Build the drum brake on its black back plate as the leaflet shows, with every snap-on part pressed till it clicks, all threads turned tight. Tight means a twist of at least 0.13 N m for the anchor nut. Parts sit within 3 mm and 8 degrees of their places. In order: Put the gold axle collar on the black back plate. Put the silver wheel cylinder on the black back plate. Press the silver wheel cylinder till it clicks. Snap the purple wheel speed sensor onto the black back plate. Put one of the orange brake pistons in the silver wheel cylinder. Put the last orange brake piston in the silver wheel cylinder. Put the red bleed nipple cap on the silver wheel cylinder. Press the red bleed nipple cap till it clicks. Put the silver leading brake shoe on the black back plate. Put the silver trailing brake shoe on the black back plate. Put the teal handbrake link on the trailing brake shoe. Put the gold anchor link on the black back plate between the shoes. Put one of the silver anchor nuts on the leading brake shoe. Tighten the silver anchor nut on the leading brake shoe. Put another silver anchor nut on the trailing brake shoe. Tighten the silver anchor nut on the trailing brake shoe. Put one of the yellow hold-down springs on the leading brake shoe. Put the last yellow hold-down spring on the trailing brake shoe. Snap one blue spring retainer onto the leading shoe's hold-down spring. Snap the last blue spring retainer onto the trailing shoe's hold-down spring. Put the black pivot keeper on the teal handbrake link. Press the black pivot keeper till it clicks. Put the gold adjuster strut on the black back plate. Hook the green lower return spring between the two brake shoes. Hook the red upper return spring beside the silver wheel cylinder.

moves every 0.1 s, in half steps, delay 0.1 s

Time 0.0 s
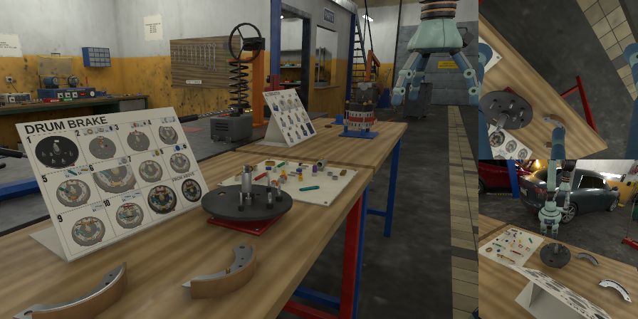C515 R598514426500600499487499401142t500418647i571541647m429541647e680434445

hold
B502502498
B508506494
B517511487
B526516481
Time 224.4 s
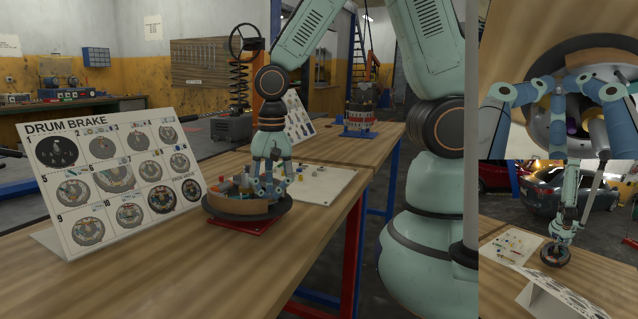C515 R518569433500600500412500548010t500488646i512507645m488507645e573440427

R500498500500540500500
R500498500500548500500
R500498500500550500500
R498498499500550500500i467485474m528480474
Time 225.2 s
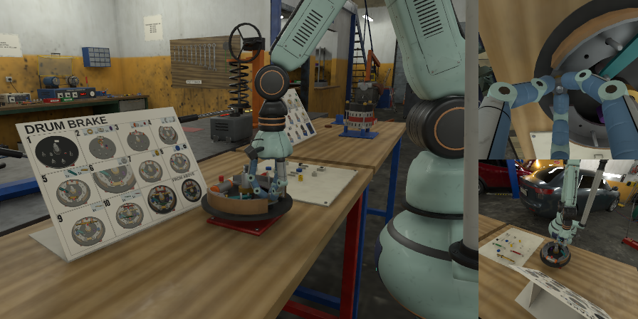C515 R518569433500600500462500592010t500488646i514504645m492509645e573440427

Ri464489474m525476476
R497498500500502500500
hold
Ri464490474m524475476
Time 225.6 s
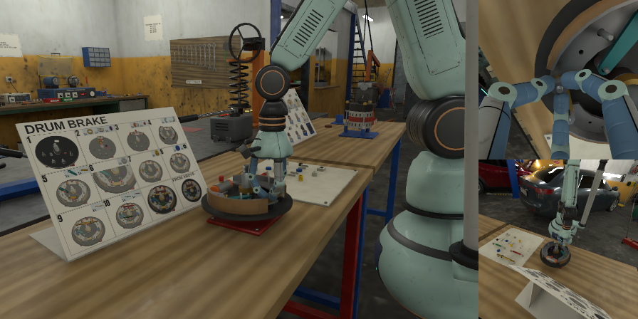C515 R518569433500600500470500595010t500488646i514504646m492509645e573440427

Rt501520488i472489481m521483483
Rt500507496i489497495m507493495
Rt500499500i501500500m499500500
R497500500t500497500i502501500m497501500
Rt500496500i503502500m496502500
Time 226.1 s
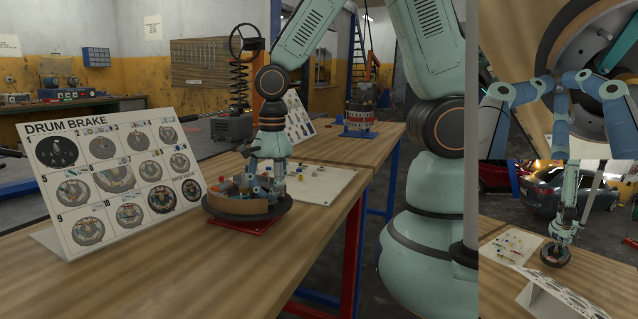C515 R518569433500600500470500596014t500485646i516504646m490510645e573440427

hold
hold
Rt500499500
R500496500i500501500m499500500
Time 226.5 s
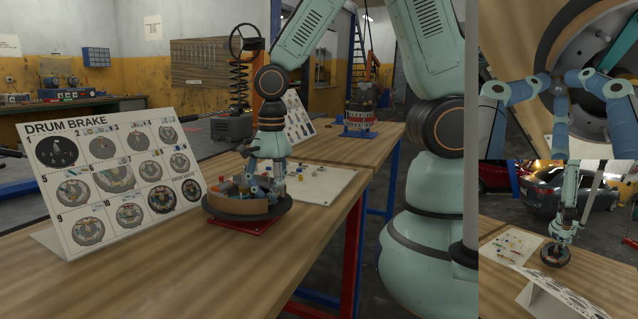C515 R518569433500600500470500595020t500482646i518506646m487512645e573440427

R502478504500498500500
R506462515500496500500t500499500i500502500m498499500
R517458545500490500500t500498500i500503500m497499501
R528464573501482498500m497499501
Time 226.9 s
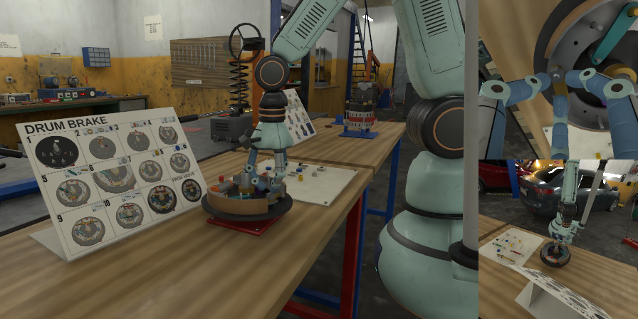C515 R519562438500600500466500594022t500481646i518508646m485511645e579438427

R535476592501478498500
R538488599500476500500i500501501m498500501
R538498602500474500500
R539504603501474498500
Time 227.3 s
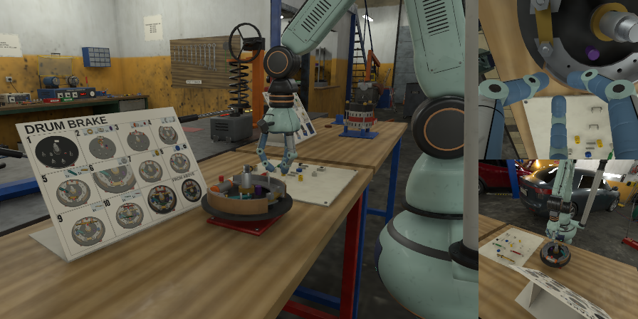C515 R526558456499600499452500588024t500480646i518510646m483510646e584437429

R539508603503474497500
R539508600501474498500
R539510600501476498500
R538512602503476500500
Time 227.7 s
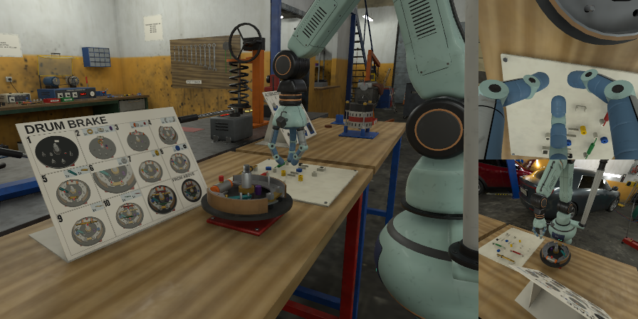C515 R536560481500600499434501575025t500480646i518510647m483511647e581439437

R536516600503474500500
R538520599501474498500
R539524600501476498500
R538530599503476500500
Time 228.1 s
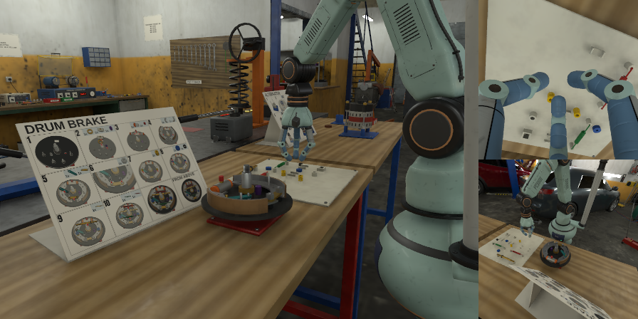C515 R543563500500600499422500563025t500480646i518510647m483511647e578442446

R532542587503478500500
R528552573501482498500
R517554545501490498500
R506546518503496500500
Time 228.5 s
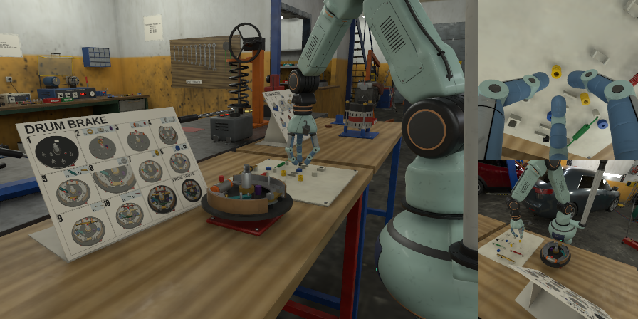C515 R549574519500600499414500551025t500480646i518510647m483511647e575450463

R500526503
hold
hold
hold
R500516500
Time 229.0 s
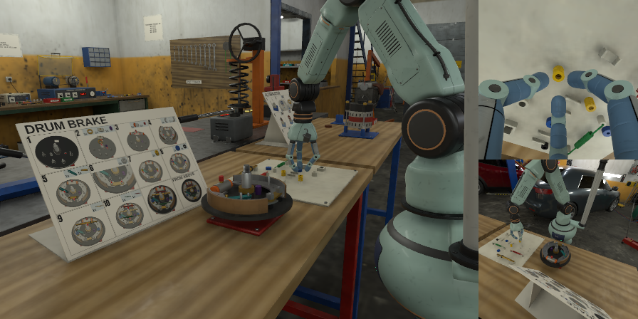C515 R549577519500600500414500550025t500480646i518510647m483511647e574452465

R500530500500498500500
R500532500
R500524500
R501514498
